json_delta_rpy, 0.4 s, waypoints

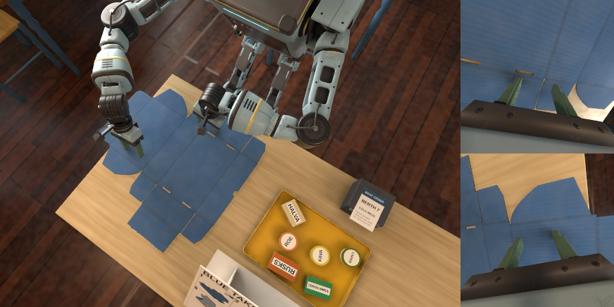R 700 -148 24, 31 18 -93, 6 -98 -17, 60. L 468 22 21, 6 -17 -98, -1 -99 17, 60. Base. Camera 776 349 946, -26 -20 -94, -54 84 -2

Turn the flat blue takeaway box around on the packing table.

{"right": {"position": {"x": 30.0, "y": 23.1, "z": -1.3}, "rotation": {"roll": 0.3, "pitch": -3.6, "yaw": 0.3}}, "left": {"position": {"x": -13.8, "y": -29.8, "z": -5.1}, "rotation": {"roll": -0.6, "pitch": 0.0, "yaw": -0.1}}, "base": {"forward": 0.2, "left": -0.4, "turn_left": 0.0}}
